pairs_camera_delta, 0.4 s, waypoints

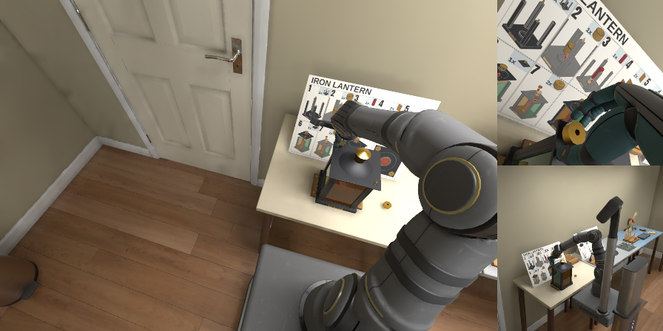R 285 -71 715, 0 57 82, 64 -63 44, 33, tips 12 17 105, 20 62 105, 5 62 105. Base. Head 16 56. Camera 747, 0 -56 -83

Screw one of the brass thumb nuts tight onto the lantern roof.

position x=+0 y=+1 z=+0 rotation rx=+0.3 ry=-30.5 rz=-44.8 grip=-1 thumb thumb_x=+0 thumb_y=+0 thumb_z=+0 index index_x=+0 index_y=-1 index_z=+0 middle middle_x=+0 middle_y=+0 middle_z=+0 | base forward=+0 left=+1 turn_left=+0.0 | head pan=-0.1 tilt=+0.0
